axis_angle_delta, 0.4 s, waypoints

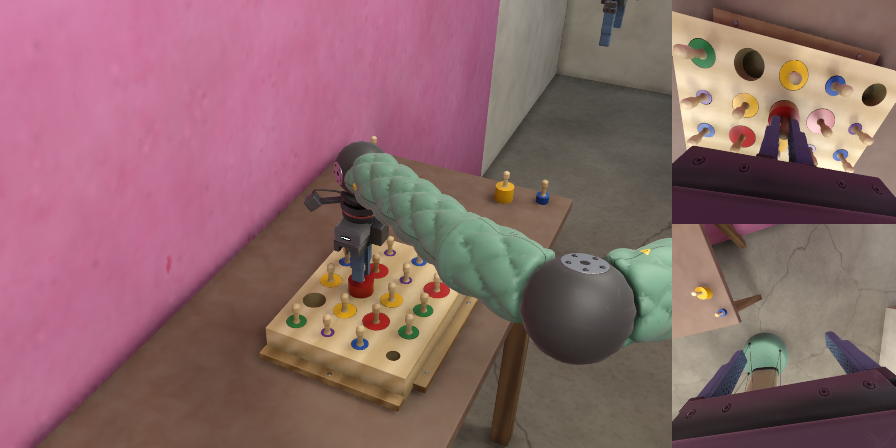R 635 -275 317, 0 0 -100, 14 -99 0, 110. L 762 490 95, 0 0 -100, 14 -99 0, 13. Camera 158 1380 942, 49 -66 -57, -81 -59 -1

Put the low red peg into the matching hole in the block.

right position: 0.0 0.0 0.0
left position: 0.0 0.0 -1.9; rotation: 0.45 -0.88 0.13 0.1; gripper: 0.0
